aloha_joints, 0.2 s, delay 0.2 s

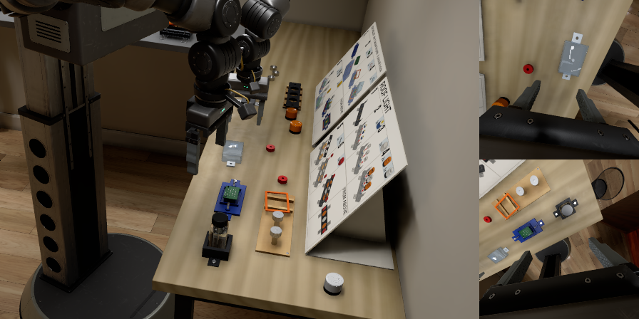R joints 114 30 -122 115 -62 12 170, 480 -220 211, -2 3 -100, 3 -100 -3, 110. L joints 94 20 -119 125 -65 -12 -57, 390 159 92, 0 0 -100, -93 -37 -1, 70. Torso joints 832. Base. Camera 886 -1008 773, -33 77 -54, 89 44 9
[1.648, 0.343, -2.081, 2.177, -1.128, -0.210, -0.998, 0.64, 1.986, 0.516, -2.132, 1.999, -1.088, 0.210, 2.967, 1.00, 0.832, 0.000, 0.000, 0.000]

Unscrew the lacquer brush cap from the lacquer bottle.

[1.647, 0.343, -2.081, 2.177, -1.128, -0.211, -0.999, 0.64, 2.003, 0.504, -2.146, 1.999, -1.098, 0.199, 2.971, 1.00, 0.832, 0.000, 0.000, 0.000]
